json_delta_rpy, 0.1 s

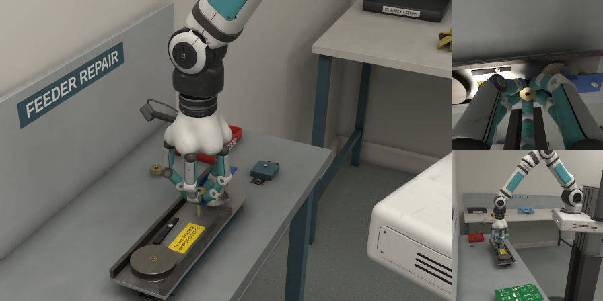R 532 137 86, 0 0 -100, -65 -76 0, 19, tips 0 -18 147, 17 -6 146, 10 14 146, -10 14 146, -17 -5 146. Base. Camera -178 808 725, 60 -62 -50, -71 -70 2

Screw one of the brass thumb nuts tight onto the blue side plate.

{"arm": {"position": {"x": 0.0, "y": 0.3, "z": -0.2}, "rotation": {"roll": 0.0, "pitch": 0.0, "yaw": -4.4}, "grip": 0.03}}
